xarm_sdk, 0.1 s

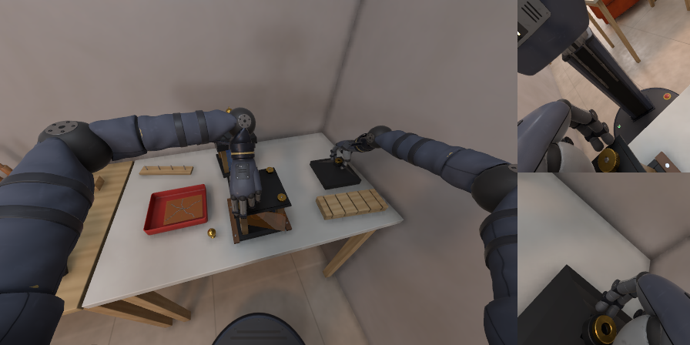R 716 -352 75, 1 -2 -100, 96 27 1, 47, tips 15 16 124, 24 77 126, 7 78 125, -10 40 66, -22 39 60. L 415 49 178, 0 -1 -100, 100 7 0, 31, tips 15 -23 124, 24 -70 125, 7 -70 125, -10 -40 66, -21 -40 59. Base. Head 0 45. Camera 132 0 590, 71 0 -70, 0 -100 0
right.set_servo_cartesian([715.9, -351.6, 75.3, 179.7, 1.0, 105.8])
right.set_gripper_position(417)
right.move_thumb(14.7, 15.7, 124.4)
right.move_index(23.6, 77.4, 125.6)
right.move_middle(6.6, 78.2, 125.4)
right.move_ring(-10.2, 40.0, 66.0)
right.move_little(-21.8, 38.6, 59.9)
left.set_servo_cartesian([415.0, 49.3, 178.4, -179.7, 0.8, 93.9])
left.set_gripper_position(278)
left.move_thumb(15.3, -23.5, 124.5)
left.move_index(23.8, -69.6, 125.2)
left.move_middle(6.7, -70.0, 125.1)
left.move_ring(-9.5, -40.4, 66.4)
left.move_little(-21.0, -39.5, 59.1)
base.move(0.0, 0.0, 0.0)
head.move(0.1, 44.8)

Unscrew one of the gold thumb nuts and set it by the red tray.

right.set_servo_cartesian([715.7, -351.6, 75.5, 179.6, 1.0, 105.8])
right.set_gripper_position(416)
right.move_thumb(14.5, 15.9, 124.4)
right.move_middle(6.7, 78.3, 125.4)
right.move_ring(-10.2, 40.0, 66.1)
right.move_little(-21.6, 38.6, 59.8)
left.set_servo_cartesian([415.3, 49.4, 178.3, -180.0, -0.3, 67.4])
left.set_gripper_position(195)
left.move_thumb(15.3, -28.5, 124.4)
left.move_index(23.8, -65.6, 125.2)
left.move_middle(6.7, -65.0, 125.1)
left.move_ring(-9.5, -40.4, 66.6)
left.move_little(-20.8, -39.5, 59.1)
